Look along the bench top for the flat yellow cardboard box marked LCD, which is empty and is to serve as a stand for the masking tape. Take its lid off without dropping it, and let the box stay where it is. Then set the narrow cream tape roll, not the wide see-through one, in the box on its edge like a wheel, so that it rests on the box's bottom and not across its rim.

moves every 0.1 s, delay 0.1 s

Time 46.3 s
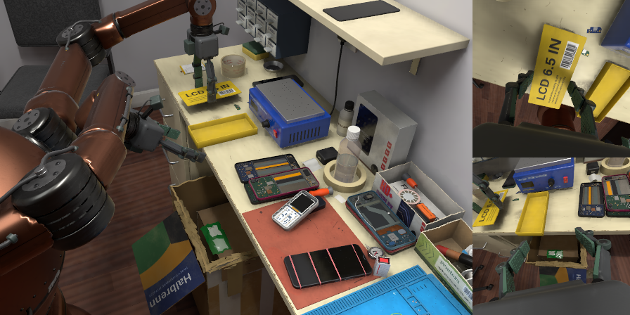C539 R468668467561564546561499421110e441604356 L475670540500600498546499411084e393628528

R514482425501501498500 L499520511
R513483425501501498500 L500511504501500500516
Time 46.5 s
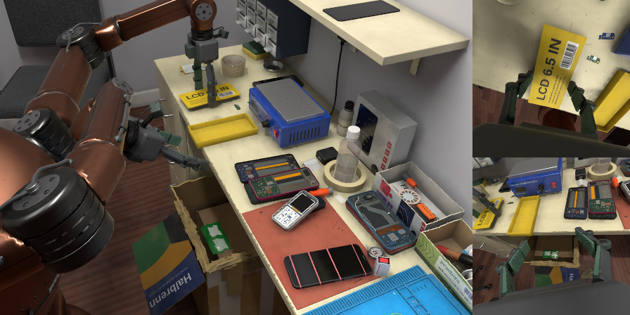C539 R470665456562563547561500421110e444600345 L474674544500600499547500412084e392630528

R512484425501501498500 L499505501
R512486424502501498500e499493423
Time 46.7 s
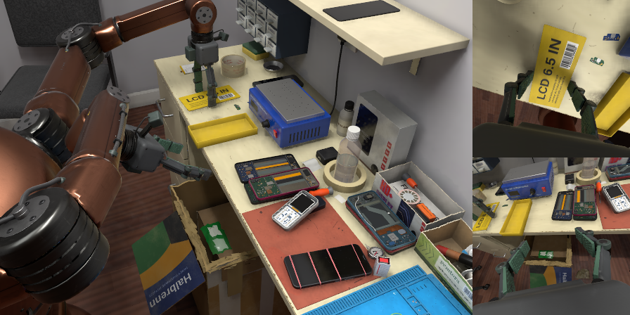C539 R472662444563562547561499421110e446598333 L474676545499600500547500412089e392630528

R512487424e495493419
R511486424502501498500e489494419
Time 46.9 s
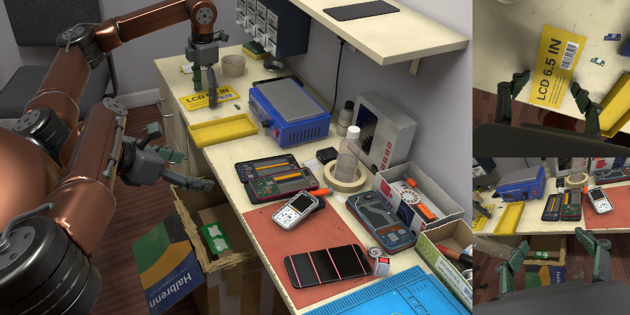C539 R474660432564560548560500420110e446597321 L474676545499600500547500412100e392630528

R510487424e484497419
R510488428501500498500e479498423
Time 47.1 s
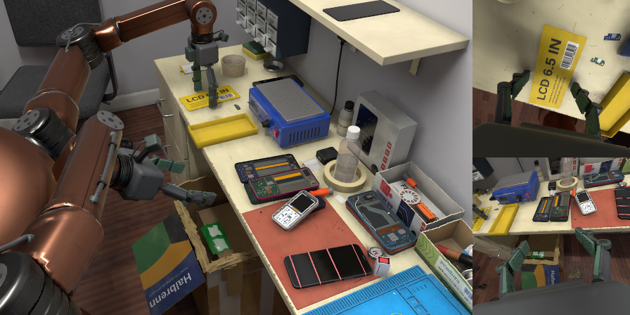C539 R476657421564559549560500420110e445596308 L474676545499600500547500412100e392630528

R507491447501500499500
hold
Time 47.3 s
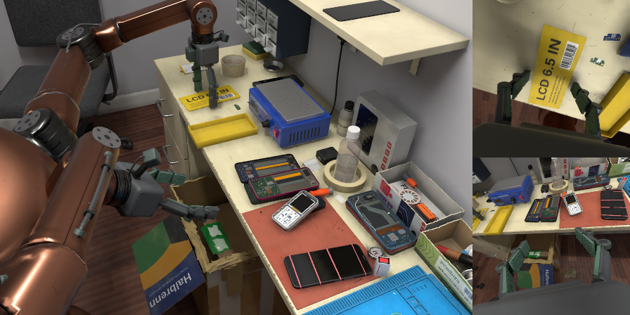C539 R478656409565558549560500420110e442596295 L474676545499600500547500412100e392630528

hold
R501500497
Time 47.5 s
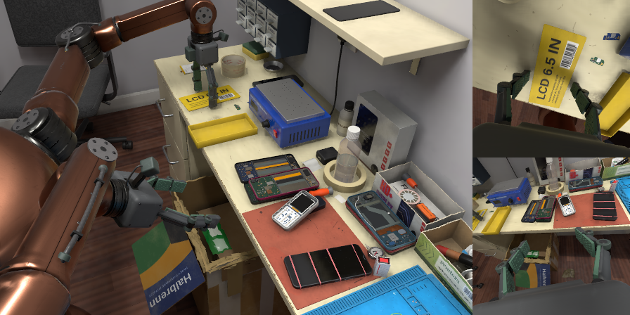C539 R478655405565557550560500420110e440596288 L474676545500600500547500412100e392630528

hold
hold
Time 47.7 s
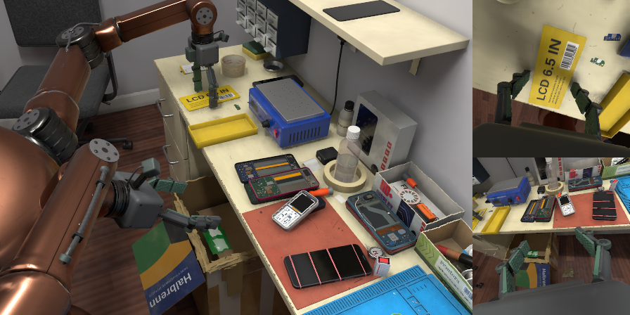C539 R479655404565558549560500420110e439596287 L474676545500600500547500412100e392630528

R500499500 L500476500500503496500
L502453497500506492500
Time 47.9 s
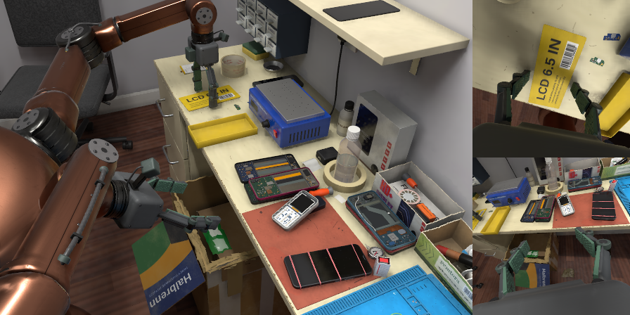C539 R479655404565558549560500420110e439596287 L475676545500600500546500411100e392630528

L508439484501509487500
L515441468501512485518
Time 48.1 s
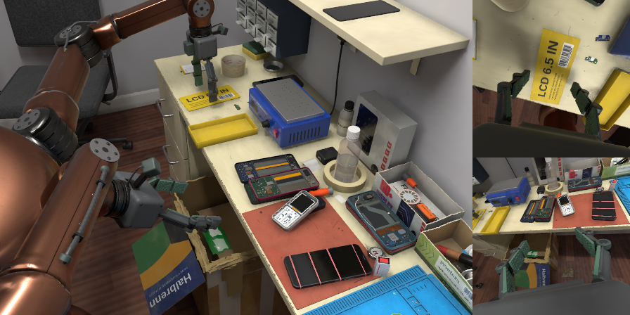C539 R479655405565558549560500420110e439596287 L475669545504600500544498410100e391629528

L524457452502513483500
L530471441501514483500
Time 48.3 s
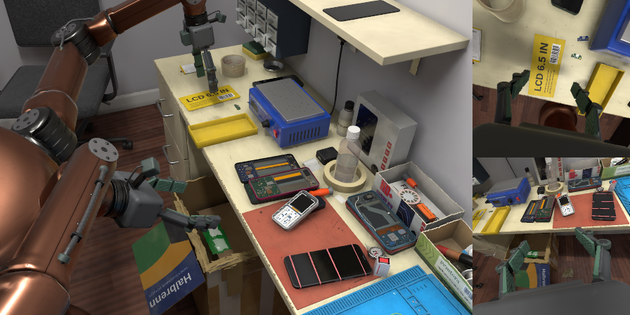C539 R479655404565558549560500420110e439596287 L477659540513599500538495407103e390627528

L533482434501514482500
L534487430501514482500
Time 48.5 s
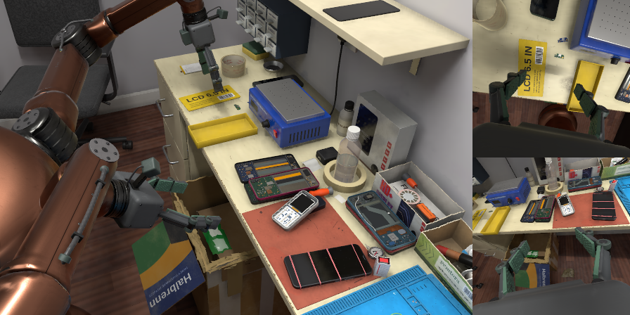C539 R479655404565558549560500420110e439596287 L482655530522598500530493405118e390629528

L535489429501514482500
L535489429500515481500
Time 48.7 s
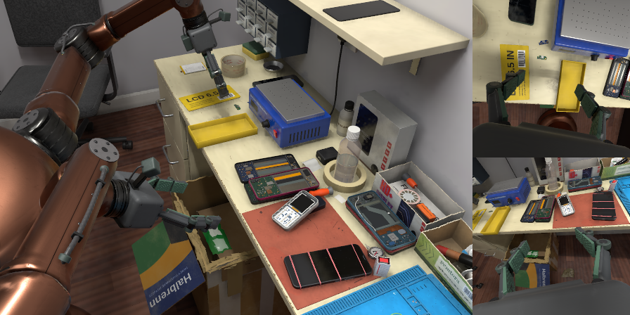C539 R479655405565558549560500420110e439596287 L488653520531595499522492403118e391631529

L535489429500515481500
L535489429500515481500
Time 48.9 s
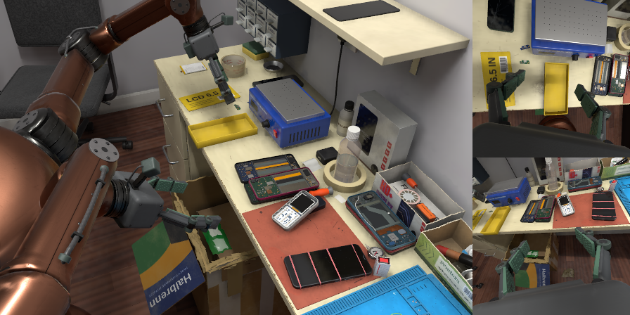C539 R479655405565558549560500420110e439596287 L493652509540591497514491401118e393633529

L535490430500515482500
L537491430500515482500
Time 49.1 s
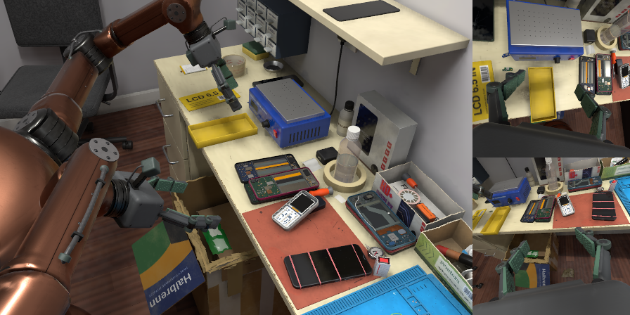C539 R479655405565558549560500420110e439596287 L499650498549587494505491401118e396636529

L540493432500514482500
L544496434500514482500
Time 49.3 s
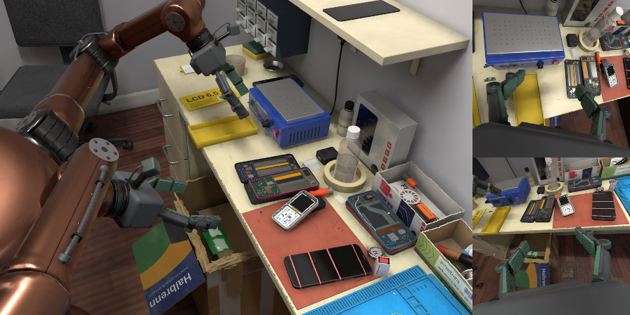C539 R479655404565558549560500420110e439596287 L505649487556582491496491400118e400637529

L549500438500513483500
L553504443500513484500
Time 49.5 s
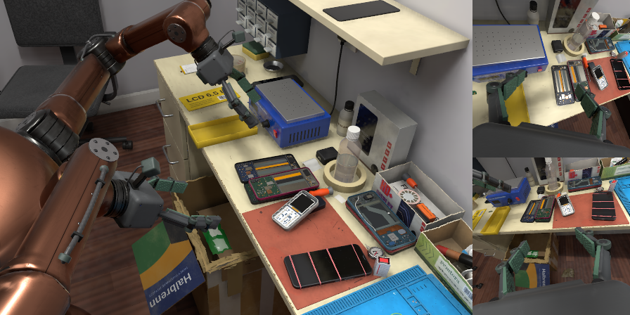C539 R479655404565558549560500420110e439596287 L514648475564575486486493401118e408637528

L558510451500511485500
L563516459500510487500e537488492
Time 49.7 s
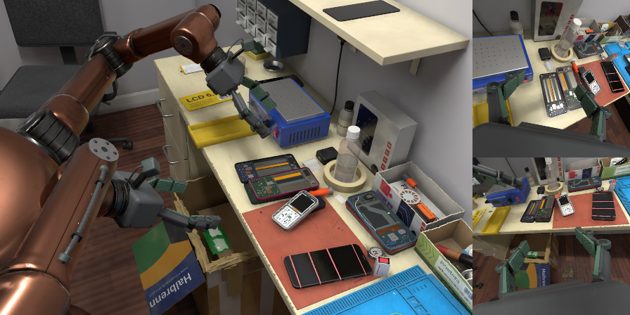C539 R479655404565558549560500420110e439596287 L520649468568571483481494402118e411637528

L566521468500509489500e538485490
L568526475501508490500e539482488
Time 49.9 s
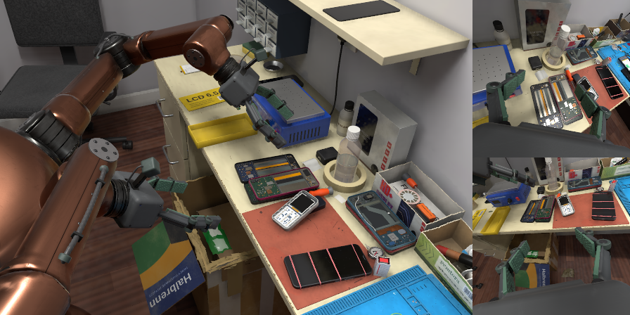C539 R479655405565558549560500420110e439596287 L530651462572567479476496403118e417635527

L569528480501506491500e539481487
L565527484500505491500e538479485
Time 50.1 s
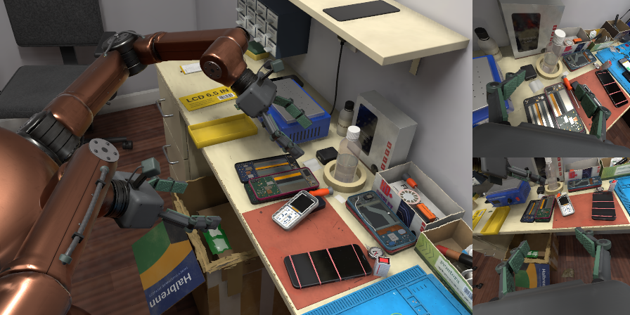C539 R479655404565558549560500420110e440596287 L541655458573564476471497404118e423632525

L548520489
L528513495500502496500
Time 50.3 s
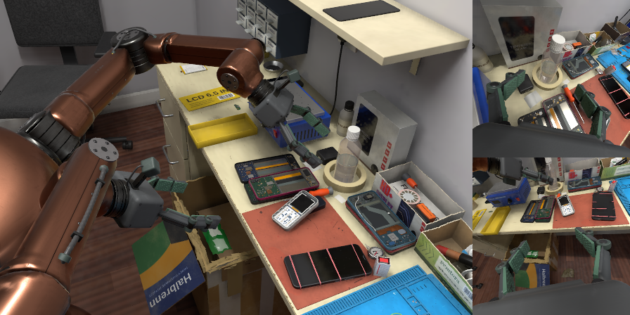C539 R479655404565558549560500420110e439596287 L551659455575561474469499405118e430629523

L512505499
hold
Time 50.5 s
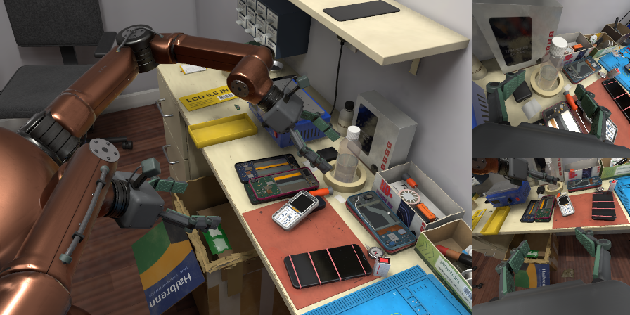C539 R479655405565558549560500420110e439596287 L556661454576559474468499405118e434626521

hold
hold
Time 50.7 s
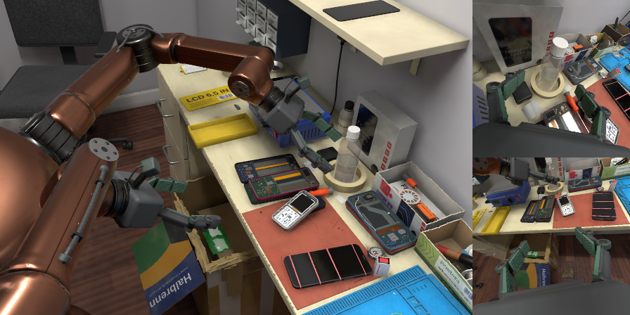C539 R479655405565558549560500420110e439596287 L556662454576559473467500405118e434626521

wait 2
L510507497500500500494
L519515495
